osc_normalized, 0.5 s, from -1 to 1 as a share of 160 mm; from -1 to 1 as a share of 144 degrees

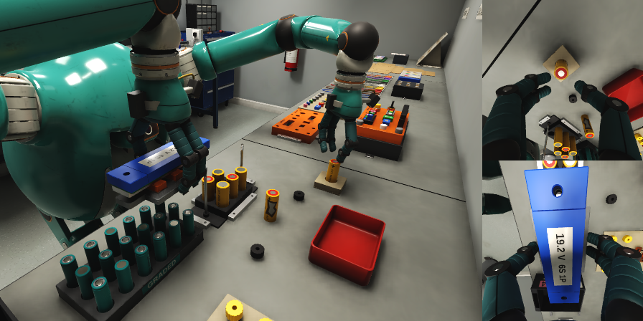R 394 -157 155, 0 1 -100, 100 2 0, 70, tips 0 -45 145, 12 42 146, -12 42 147. L 568 200 100, 0 -1 -100, 71 -71 1, 36, tips 0 27 146, 12 -26 146, -12 -26 146. Base. Camera 680 -427 383, -44 76 -47, 86 52 4

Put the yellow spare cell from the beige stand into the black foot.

[0.000, 0.000, 0.000, 0.000, 0.000, 0.000, 0.12, 0.000, 0.000, 0.000, 0.000, 0.000, 0.000, 0.000, 0.000, 0.000, 0.017, 0.050, -0.030, 0.000, 0.000, 0.000, 0.43, 0.000, 0.000, 0.000, 0.000, 0.000, 0.000, 0.000, 0.000, 0.000, 0.000, 0.000, 0.000]
